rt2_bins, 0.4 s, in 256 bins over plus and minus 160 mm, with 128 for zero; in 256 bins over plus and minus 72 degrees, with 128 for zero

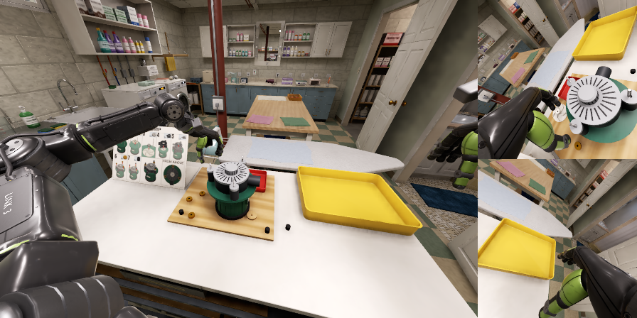R 578 -238 1209, -1 0 -100, 100 -4 -1, 96, tips 15 -12 123, 21 106 124, 4 106 125, -13 107 122, -28 104 102. L 498 370 1108, 0 0 -100, -96 29 0, 59, tips 15 -9 124, 23 -84 126, 6 -83 125, -10 -40 66, -22 -39 59. Base. Camera 102 43 1424, 74 39 -55, 47 -88 0

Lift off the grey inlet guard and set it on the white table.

0 128 127 128 128 128 128 0 128 128 128 128 128 128 128 128 128 128 128 128 128 128 128 130 72 138 128 128 132 98 128 128 128 128 128 128 128 128 128 128 128 128 128 128 128 128 128 128
